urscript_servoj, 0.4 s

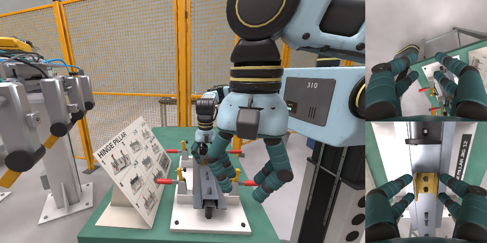R joints 74 34 -83 105 -102 91 80, 436 -90 133, -2 0 -100, -99 17 2, 43, tips 18 -29 130, 19 29 131, -19 30 131, -19 -29 130. L joints 104 61 -85 93 -82 106 3, 484 322 327, 0 -1 -100, 86 -52 0, 26, tips 19 22 131, 19 -21 131, -19 -21 131, -19 21 131. Torso joints 748. Base. Camera 597 525 487, -11 -95 -29, -99 12 -2
servoj([1.2997, 0.5964, -1.4539, 1.8281, -1.7819, 1.5923, 1.3890]) # right
rq_move(158) # right
set_thumb([0.018, -0.029, 0.130]) # right
set_index([0.019, 0.029, 0.131]) # right
set_middle([-0.019, 0.030, 0.131]) # right
set_ring([-0.019, -0.029, 0.130]) # right
servoj([1.8216, 1.0569, -1.4877, 1.6222, -1.4253, 1.8581, 0.0479]) # left
rq_move(195) # left
set_thumb([0.019, 0.022, 0.131]) # left
set_index([0.019, -0.021, 0.131]) # left
set_middle([-0.019, -0.021, 0.131]) # left
set_ring([-0.019, 0.021, 0.131]) # left
set_torso([0.748])
set_base([0.000, 0.000, 0.0000])

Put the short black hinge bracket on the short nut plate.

servoj([1.3688, 0.7549, -1.3797, 1.9901, -1.6661, 1.6852, 1.2619]) # right
rq_move(98) # right
set_thumb([0.018, -0.043, 0.131]) # right
set_index([0.019, 0.043, 0.131]) # right
set_middle([-0.019, 0.043, 0.131]) # right
set_ring([-0.019, -0.043, 0.131]) # right
servoj([1.8220, 1.0576, -1.4874, 1.6242, -1.4250, 1.8584, 0.0494]) # left
rq_move(194) # left
set_base([0.000, 0.000, -0.0001])
